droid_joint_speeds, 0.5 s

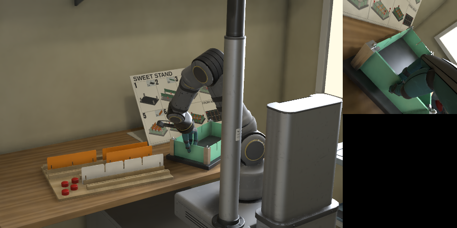R joints -77 22 -69 131 -36 33 104, 417 -39 909, 4 -7 -100, 45 -89 8, 0, tips 14 32 105, 17 42 106, 4 42 105. Torso joints 530. Base. Camera -1020 942 1597, 81 -50 -30, -53 -85 0

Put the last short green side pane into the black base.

[0.00, 0.00, 0.00, 0.00, 0.00, 0.00, 0.00, 0.97, -0.002, -0.031, 0.010, 0.002, 0.019, 0.006, 0.000, 0.011, 0.002, 0.000, 0.000, 0.000, 0.000]
